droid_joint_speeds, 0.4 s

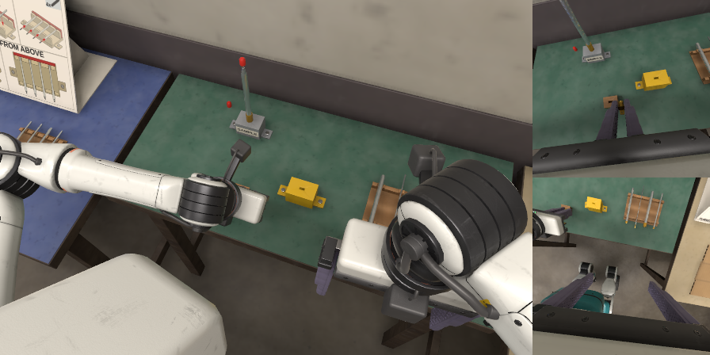R joints -12 141 52 106 -33 97 -130, 313 -202 284, 0 0 -100, 0 -100 0, 128. L joints 101 25 -94 111 -110 86 -95, 500 55 66, 49 0 -87, -5 -100 -3, 15. Torso joints 202. Camera 174 -123 797, 45 18 -87, 31 -95 -4

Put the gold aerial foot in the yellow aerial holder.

[0.00, 0.00, 0.00, 0.00, 0.00, 0.00, 0.00, 0.00, 0.00, -0.15, -0.14, 0.15, -0.49, 0.03, 0.37, 0.93, 0.000]
